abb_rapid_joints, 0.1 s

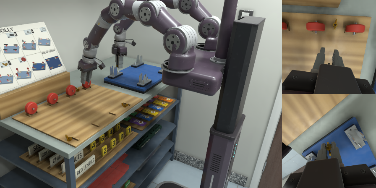R joints -9 50 23 65 0 42 -56, 548 -108 142, 1 0 -100, 91 -42 1, 15. L joints -7 59 19 62 0 26 0, 608 124 104, 24 -3 -97, -13 -99 -1, 24. Torso joints 860. Base. Camera -301 1103 634, 45 -79 -42, -86 -51 5
T_ROB_R: MoveAbsJ [-9.2,49.8,22.7,64.7,0.3,42.1,-55.9], vmax, fine, tool0;
T_ROB_R: g_MoveTo 14.7;
T_ROB_L: MoveAbsJ [-6.9,58.5,19.2,62.5,-0.4,25.6,-0.4], vmax, fine, tool0;
T_ROB_L: g_MoveTo 23.7;
Set_torso [860.2];
Set_base [0.0,0.0,0.0];

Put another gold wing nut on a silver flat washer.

T_ROB_R: MoveAbsJ [-9.0,51.0,22.2,63.6,0.4,42.9,-56.2], vmax, fine, tool0;
T_ROB_R: g_MoveTo 8.9;
T_ROB_L: MoveAbsJ [-7.0,59.7,18.6,61.2,-0.5,26.6,-0.3], vmax, fine, tool0;
Set_base [26.7,-9.0,0.1];
